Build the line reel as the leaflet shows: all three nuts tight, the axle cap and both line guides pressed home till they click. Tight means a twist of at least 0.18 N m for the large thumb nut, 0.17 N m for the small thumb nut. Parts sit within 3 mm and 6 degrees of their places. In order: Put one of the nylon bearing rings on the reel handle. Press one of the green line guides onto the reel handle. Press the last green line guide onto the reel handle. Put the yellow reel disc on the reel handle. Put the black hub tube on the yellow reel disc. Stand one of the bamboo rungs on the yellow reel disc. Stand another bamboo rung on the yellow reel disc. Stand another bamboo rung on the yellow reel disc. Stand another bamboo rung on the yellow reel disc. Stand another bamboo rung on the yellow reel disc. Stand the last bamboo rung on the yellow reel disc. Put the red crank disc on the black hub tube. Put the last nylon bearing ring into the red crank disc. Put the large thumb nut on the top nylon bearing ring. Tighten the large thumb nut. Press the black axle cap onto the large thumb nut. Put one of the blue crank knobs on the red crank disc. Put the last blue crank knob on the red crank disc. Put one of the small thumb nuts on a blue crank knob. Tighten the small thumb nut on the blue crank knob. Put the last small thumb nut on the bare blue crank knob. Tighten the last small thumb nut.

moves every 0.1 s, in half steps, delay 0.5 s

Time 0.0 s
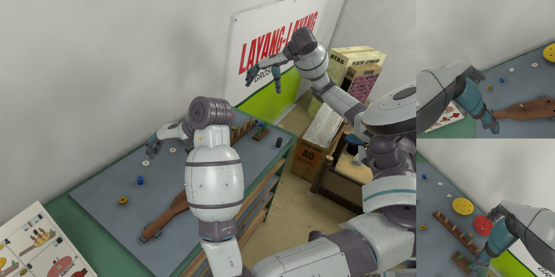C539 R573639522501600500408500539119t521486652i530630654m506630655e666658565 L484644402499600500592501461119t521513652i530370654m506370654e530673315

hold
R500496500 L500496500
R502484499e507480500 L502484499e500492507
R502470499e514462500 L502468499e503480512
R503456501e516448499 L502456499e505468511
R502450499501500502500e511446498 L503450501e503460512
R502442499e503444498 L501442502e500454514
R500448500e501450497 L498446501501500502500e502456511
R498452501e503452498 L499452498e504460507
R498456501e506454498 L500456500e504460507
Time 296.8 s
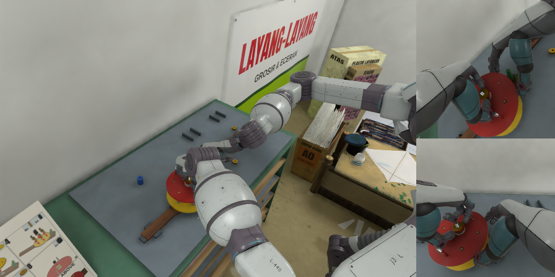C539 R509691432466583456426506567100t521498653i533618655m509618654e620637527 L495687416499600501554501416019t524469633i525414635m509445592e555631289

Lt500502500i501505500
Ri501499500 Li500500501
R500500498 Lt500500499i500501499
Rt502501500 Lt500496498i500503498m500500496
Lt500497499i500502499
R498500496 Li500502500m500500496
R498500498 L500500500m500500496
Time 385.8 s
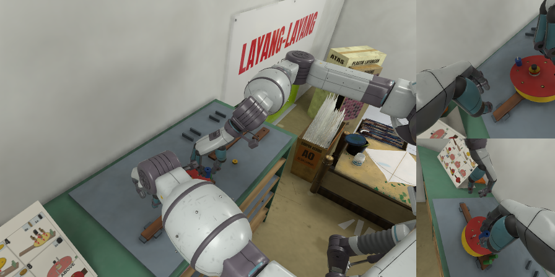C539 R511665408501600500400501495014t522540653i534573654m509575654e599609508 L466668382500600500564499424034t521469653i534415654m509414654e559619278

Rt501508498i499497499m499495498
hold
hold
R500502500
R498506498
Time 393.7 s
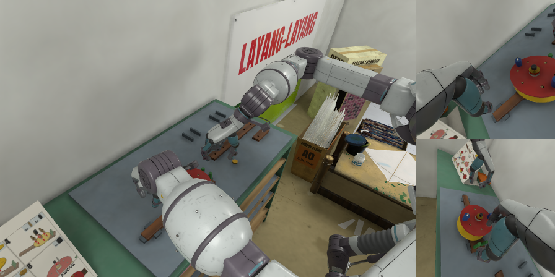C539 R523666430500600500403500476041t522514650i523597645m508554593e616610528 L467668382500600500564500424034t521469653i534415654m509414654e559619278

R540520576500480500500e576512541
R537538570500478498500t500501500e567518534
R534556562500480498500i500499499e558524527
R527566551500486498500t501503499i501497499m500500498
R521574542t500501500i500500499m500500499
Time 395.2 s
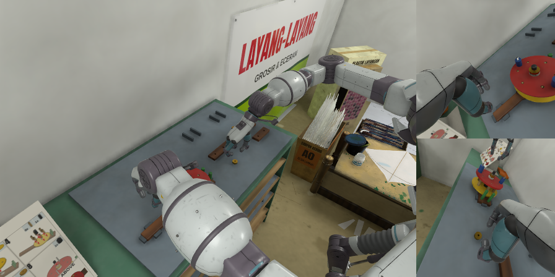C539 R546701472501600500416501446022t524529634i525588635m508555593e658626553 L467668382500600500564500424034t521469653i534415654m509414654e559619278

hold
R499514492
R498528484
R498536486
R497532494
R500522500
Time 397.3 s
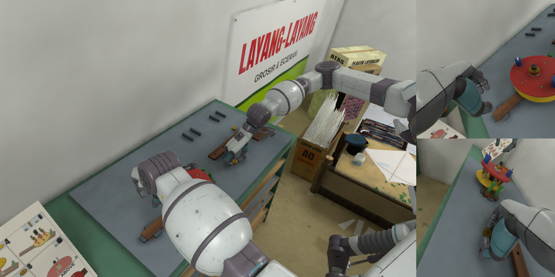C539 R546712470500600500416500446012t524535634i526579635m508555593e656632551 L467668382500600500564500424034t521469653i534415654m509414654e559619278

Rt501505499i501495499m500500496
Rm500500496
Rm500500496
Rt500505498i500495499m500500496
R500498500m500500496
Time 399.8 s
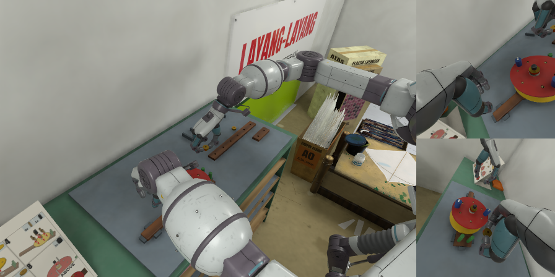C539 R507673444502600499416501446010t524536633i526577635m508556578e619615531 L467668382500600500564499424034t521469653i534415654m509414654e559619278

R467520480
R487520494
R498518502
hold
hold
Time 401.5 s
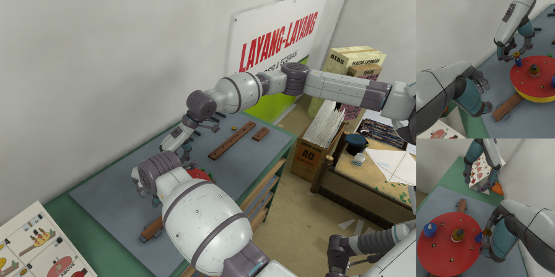C539 R482678427500600500416500446010t524536633i526577635m508556578e598619504 L467668382500600500564500424034t521469653i534415654m509414654e559619278

R500510500
R500508500t500504499i501494497
R500504500
hold
hold
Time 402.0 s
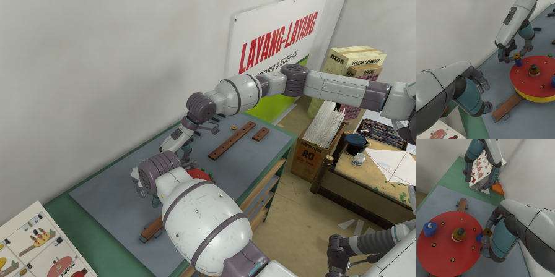C539 R482680427500600499416500446010t524536633i526577635m508556578e598620505 L467668382500600500564500424034t521469653i534415654m509414654e559619278

Rt501504499i501497499m500500501
Rt500498500i500504500m500500503
Rt499497500i501505500
Rt494498500i505503500m500500503
Rt489501500i511498500m500500503
Rt486504500i513494500
Rt489505500i509494500m500500502
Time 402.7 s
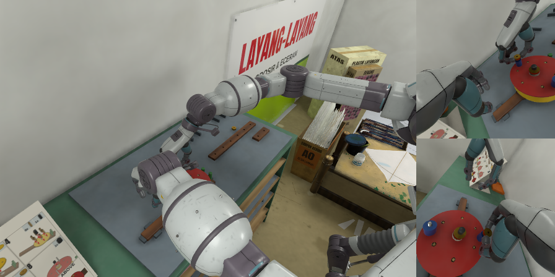C539 R482682427500600499416500446010t524536633i527577634m508556579e598621504 L467668382500600500564500424034t521469653i534415654m509414654e559619278

Rt496506499i503494499m500500502
Rt503508499i497493498
Rt506509498i495491497
Rt507506499i496494498m500500501
Rt506504499i496495498
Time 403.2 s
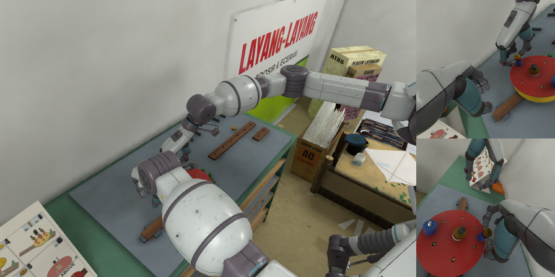C539 R482682427500600499416500446010t511536633i539577635m508556583e598621504 L467668382500600500564499424034t521469653i534415654m509414654e559619278

Rt506504499i495496498
Rt507503498i494497497
Rt509503498i494497497m500500501
Rt510503497i494497497
Rt510504498i495496498
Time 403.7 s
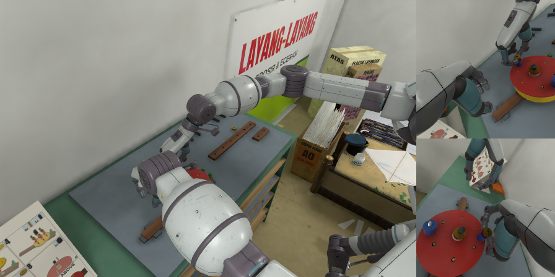C539 R482682427500600499416500446001t511542633i539571634m508556585e598621504 L467668382500600500564500424034t521469653i534415654m509414654e559619278

Rt509505498i496495498
Ri497495498
Rt502499500i497501500
Rt501498500i499504500
Rt500497500i500505500
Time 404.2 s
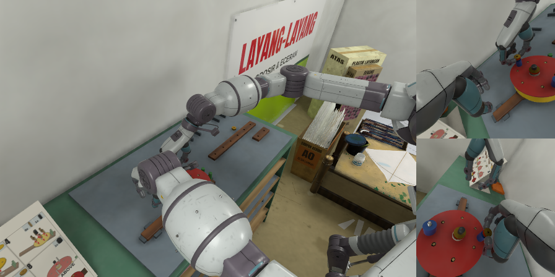C539 R482682427500600499416500446007t518538633i531575634m508556586e598621504 L467668382500600500564499424034t521469653i534415654m509414654e559619278

Rt497498499i504503499
Rt491500500i509500500
Rt487503500i513496500
Rt487505500i511494500
Rt493505500i505494500
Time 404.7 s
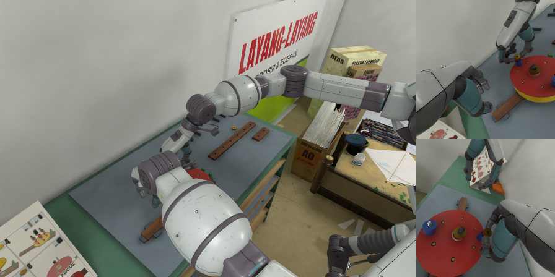C539 R482682427500600499416500446011t524536633i527579635m508556587e598621504 L467668382500600500564499424034t521469653i534415654m509414654e559619278

Rt500507499i499493499
Rt505509499i495492498
Rt507507499i495493498
hold
Rt506503498
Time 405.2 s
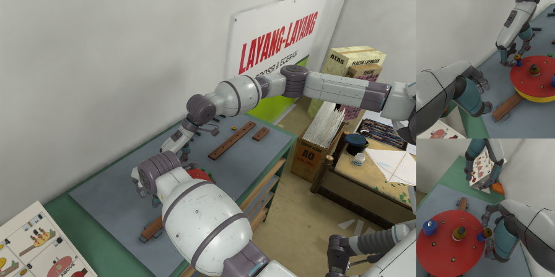C539 R482682427500600499416500446008t509538633i541576634m508556587e598621504 L467668382500600500564500424034t521469653i534415654m509414654e559619278

Rt507503498i496496497
Rt508503498i494497497
Rt509503498i493497497
Rt509504497i494497497
Rt509504497i495496497
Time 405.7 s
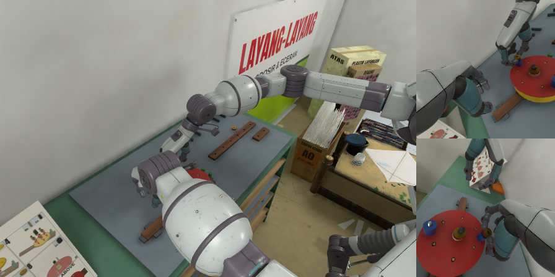C539 R482682427500600499416500446001t512542634i538571635m508556587e598621504 L467668382500600500564500424034t521469653i534415654m509414654e559619278

Ri496495497
Rt503499500i497501500
Rt502498500i499503500
Rt501497499i500505500
R500500498t499497499i502504500
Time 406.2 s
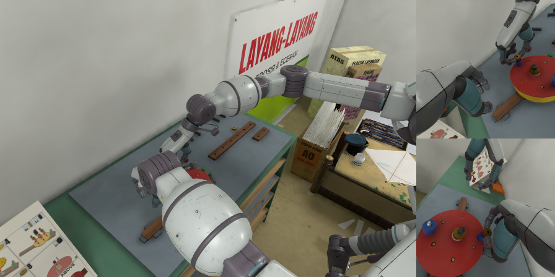C539 R482682427500600499416500446007t520538633i530575634m508556587e598621504 L467668382500600500564499424034t521469653i534415654m509414654e559619278

Rt493499500i507502500
Rt488501500i512497500
Rt486504500i512494500
Rt490505500i507494500
Rt497507500i501494499
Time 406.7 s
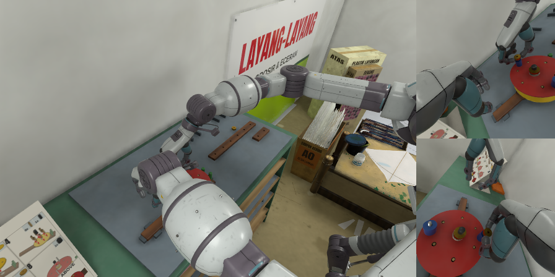C539 R482682427500600499416500446012t524535633i527579634m508556587e598621504 L467668382500600500564499424034t521469653i534415654m509414654e559619278

Rt504509499i497492498
Rt507509499i496491498
Rt506505499i496495498
Rt506504499
Rt507503498i495497498
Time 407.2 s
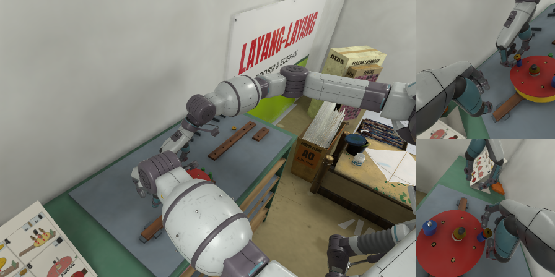C539 R482682427500600499416500446007t508538633i541575634m508556587e598621504 L467668382500600500564500424034t521469653i534415654m509414654e559619278

Rt508503498i495497498
Rt509503498i495498498
Rt509503498i494497498
Rt509504497i494497497
Rt508505497
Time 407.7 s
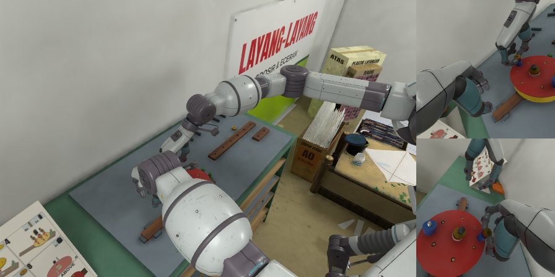C539 R482682427500600499416500446001t512542633i538571634m508556587e598621504 L467668382500600500564499424034t521469653i534415654m509414654e559619278

Rt507506498i498496498
Rt503498499i499503500
Rt501497499i499505500
Ri500506500
Rt496499500i504503500
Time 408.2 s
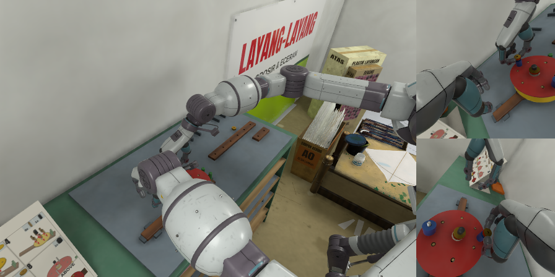C539 R482682427500600499416500446007t520538633i529575634m508556587e598621504 L467668382500600500564499424034t521469653i534415654m509414654e559619278

Rt490501500i510499500
Rt486503500i513495500
Rt488504500i510494500
Rt495506500i504494500
Rt501508500i498492499
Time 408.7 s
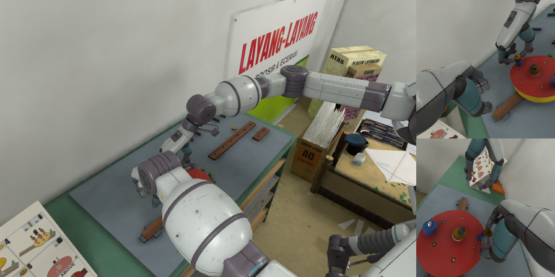C539 R482682427500600499416500446014t524534632i527581634m508556587e598622504 L467668382500600500564500424034t521469653i534415654m509414654e559619278

Rt506509499i495491498
Rt507506499
R500500500i496496498
Rt506503499i496497498
Rt507503498i495497497
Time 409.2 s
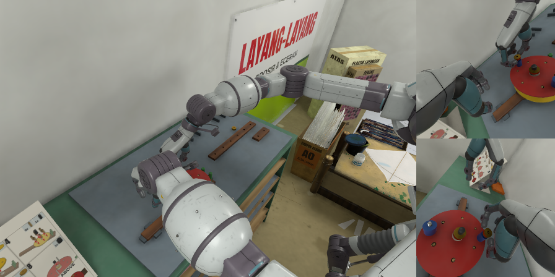C539 R482682427500600499416500446005t509539633i541574634m508556587e598621504 L467668382500600500564500424034t521469653i534415654m509414654e559619278

Rt508503498i495498497
Rt509503497i494498497
Rt509504498i494497498
Rt509504498i495496498
Rt508505498
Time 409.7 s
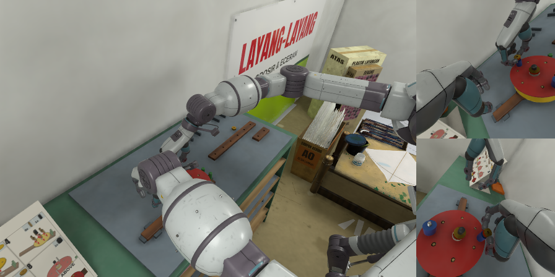C539 R482682427500600499416500446002t513541633i537571634m508556587e598621504 L467668382500600500564500424034t521469653i534415654m509414654e559619278

Rt504499500i498502500
Rt502498499i499504500
Rt501497499i500506500
Rt498498500i503504500
Rt492500500i508501500
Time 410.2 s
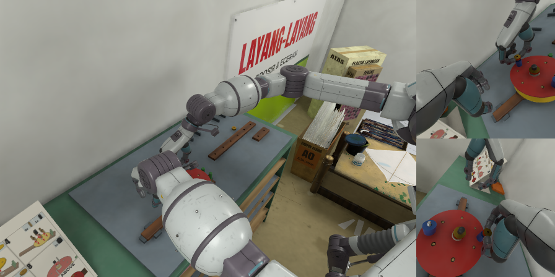C539 R482682427500600499416500446008t521537633i528575634m508556587e598621504 L467668382500600500564499424034t521469653i534415654m509414654e559619278

Rt487502500i512496500
Rt486504500i511494500
Rt491505500i506494500
Rt499507500i500493499
Rt505509499i496492498
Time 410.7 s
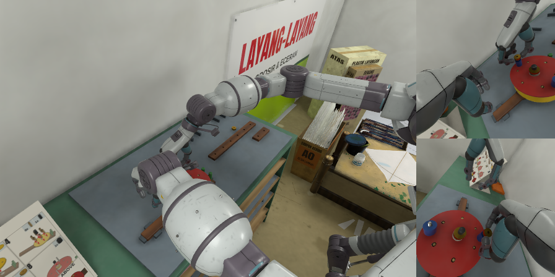C539 R482682427500600499416500446014t523534633i529581634m508556587e598621504 L467668382500600500564500424034t521469653i534415654m509414654e559619278

Rt506509498i495492497
Rt506505499i497495498
Rt506503498i497496498
Rt507502498i496497498
Rt508502498i495498498
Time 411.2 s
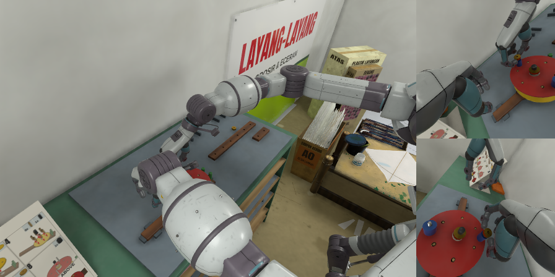C539 R482682427500600499416500446003t509541633i540573634m508556587e598621504 L467668382500600500564500424034t521469653i534415654m509414654e559619278

Rt509503498i494498498
Rt509503498i494497498
Rt509504498i495497498
Rt508505498i496496498
hold
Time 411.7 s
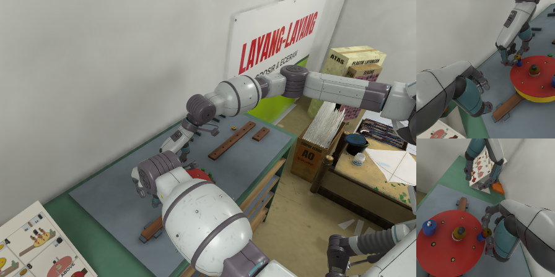C539 R482682427500600499416500446003t513541633i536572634m508556587e598621504 L467668382500600500564499424034t521469653i534415654m509414654e559619278

Rt503498499i498503500
Rt502497499i499506500
Rt500497499i501505500
Rt495499500i506502500
Rt489501500i511498500
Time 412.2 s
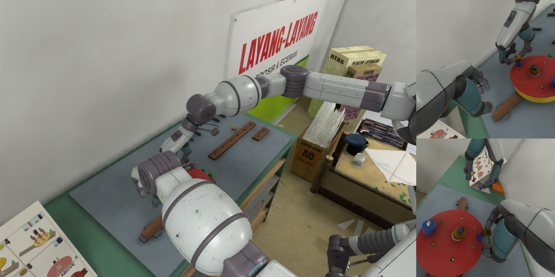C539 R482682427500600499416500446008t522537633i528575634m508556587e598621504 L467668382500600500564499424034t521469653i534415654m509414654e559619278

Rt486504501i513495500
Rt489505500i508494500
Rt496506500i503494499
Rt503508499i497492498
Rt506509498i495491497
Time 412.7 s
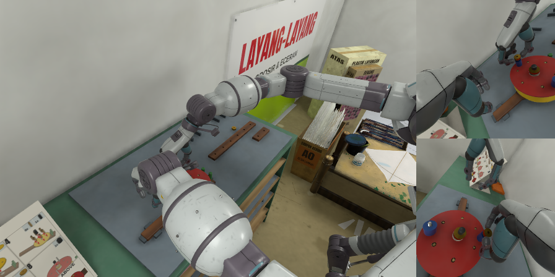C539 R482682427500600499416500446014t521534633i531580634m508556587e598621504 L467668382500600500564500424034t521469653i534415654m509414654e559619278

Rt506506499i495494498
hold
Rt506503498i496497498
Rt508503498i496497498
Rt509502498i495498498
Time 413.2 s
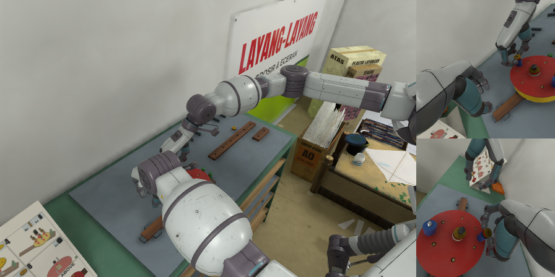C539 R482682427500600499416500446001t511542633i539571633m508556587e598621504 L467668382500600500564500424034t521469653i534415654m509414654e559619278

Rt509503498i494498498
Rt509504498i494497498
Rt508505498i495496498
Rt508506497
Rt504499499i498502500
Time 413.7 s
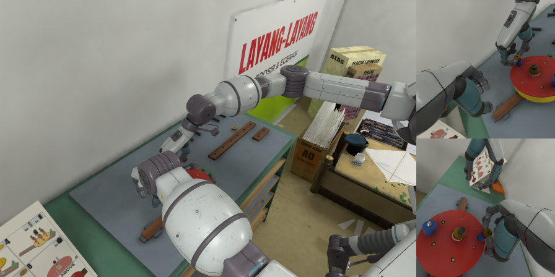C539 R482682427500600499416500446003t514540633i536572634m508556587e598621504 L467668382500600500564500424034t521469653i534415654m509414654e559619278

Rt502498499i499505500
Rt501497500i500506500
Rt497498500i504503500
Rt491500500i509500500
Rt486503500i512496500
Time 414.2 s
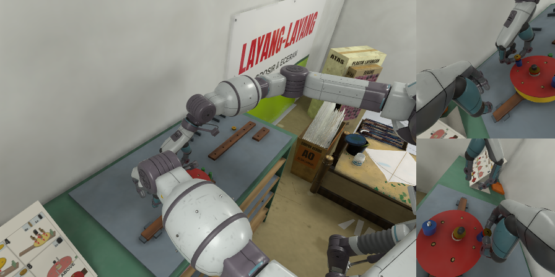C539 R482682427500600499416500446008t523537633i527575634m508556587e598621504 L467668382500600500564499424034t521469653i534415654m509414654e559619278

Rt487505500i511494500
Rt493505500i505494500
Rt500507499i499493498
Rt505509498i495491497
Rt507507499i495493498
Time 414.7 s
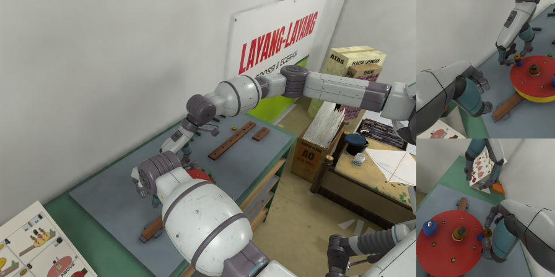C539 R482682427500600499416500446013t518534633i533580635m508556587e598621504 L467668382500600500564500424034t521469653i534415654m509414654e559619278

Rt506504499
Rt506503499i496497498
Rt507503498i496497498
Rt508503498i495497498
Rt509503498i495497498
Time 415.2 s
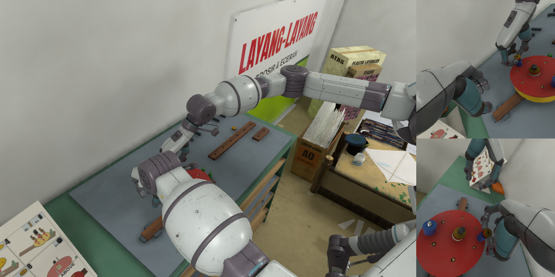C539 R482682427500600499416500446000t511543633i539570633m508556587e598621504 L467668382500600500564500424034t521469653i534415654m509414654e559619278

Rt509504498i494497498
Rt509504497i495497497
Rt508505497i496496497
Rt504499500i497502500
Rt503498499i499503500
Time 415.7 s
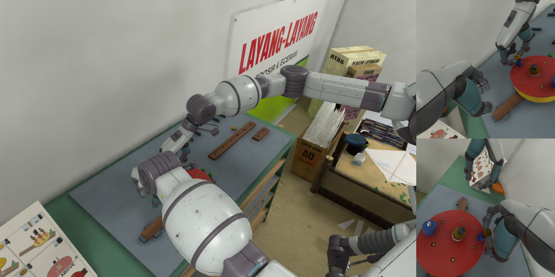C539 R482682427500600499416500446004t515540633i534573634m508556587e598621504 L467668382500600500564499424034t521469653i534415654m509414654e559619278

Rt502497499i500505500
Rt499498499i502504500
Rt493499500i506502500
Rt487501500i511497500
Rt486504500i512494500
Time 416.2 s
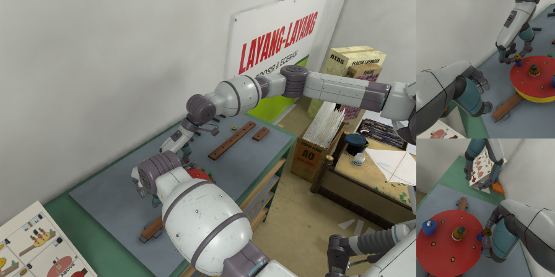C539 R482682427500600499416500446009t523537633i527577634m508556587e598621504 L467668382500600500564499424034t521469653i534415654m509414654e559619278

Rt491505500i508494500
Rt498507500i502493499
Rt504508499i497492498
Rt506509499i495492498
Rt506505499
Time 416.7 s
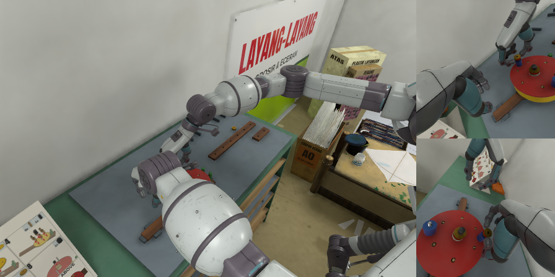C539 R482682427500600499416500446012t515535632i536579634m508556587e598621504 L467668382500600500564500424034t521469653i534415654m509414654e559619278

Rt506504499i496497498
Rt507503499i496497498
Rt507503498i495497497
Rt509503498i495497498
Rt509503498i494497498
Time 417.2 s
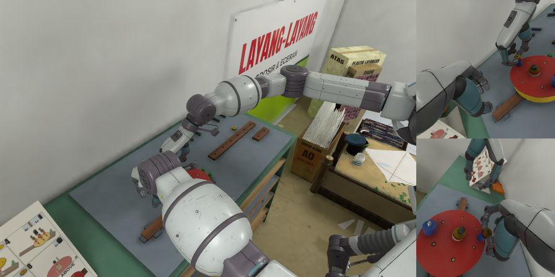C539 R482682427500600499416500446000t511543633i538570634m508556587e598621504 L467668382500600500564500424034t521469653i534415654m509414654e559619278

Rt509504498i494497498
Rt508505497
Rt507506497i497496497
Rt503498500i498502500
Rt502497500i499505500
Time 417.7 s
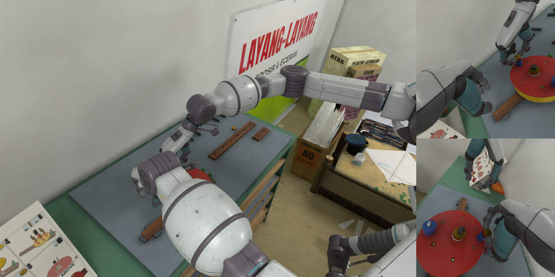C539 R482682427500600499416500446005t516539633i534573634m508556587e598621504 L467668382500600500564499424034t521469653i534415654m509414654e559619278

Ri501505500
Rt496499500i505503500
Rt490500500i510499500
Rt486503500i513495500
Rt488504500i510494500
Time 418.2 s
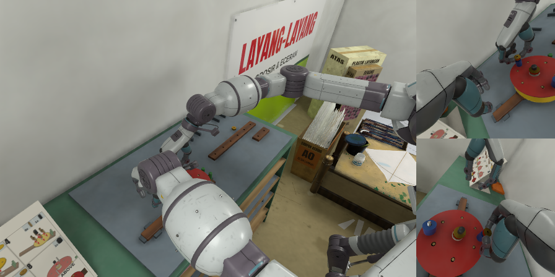C539 R482682427500600499416500446010t523536633i527577634m508556587e598622504 L467668382500600500564499424034t521469653i534415654m509414654e559619278

Rt495506499i504494499
Rt502508499i498493499
Rt506509498i495491498
Rt506506499i495493498
Rt505504499i496496498
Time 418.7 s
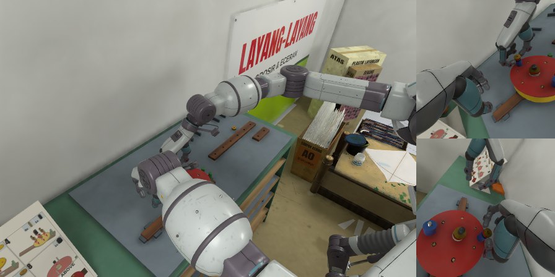C539 R482682427500600499416500446011t512536633i539578634m508556587e598621504 L467668382500600500564500424034t521469653i534415654m509414654e559619278

Rt506503499i496497498
Rt507503498i496497497
R500502500t508503498i495498497
Rt509503498i494498498
Rt509503498i494497498
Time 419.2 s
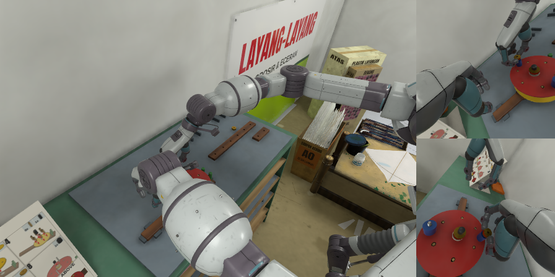C539 R482682427500600499416500446000t512542633i538570634m508556587e598621504 L467668382500600500564500424034t521469653i534415654m509414654e559619278

Rt509504498i495496498
Rt508505498
Rt504498500i498502500
Ri499504500
Rt501497499i499506500
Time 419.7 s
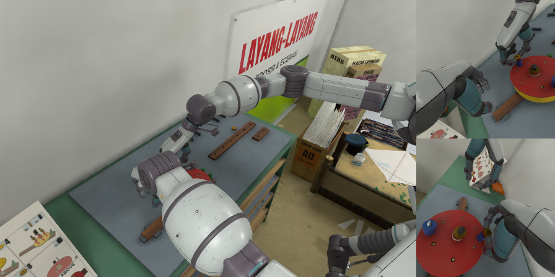C539 R482682427500600499416500446006t517539633i532574634m508556587e598622504 L467668382500600500564499424034t521469653i534415654m509414654e559619278

Rt498498499i502504500
Rt492499500i507501500
Rt487502500i512496500
Rt486505500i512494500
Rt492506500i507494500
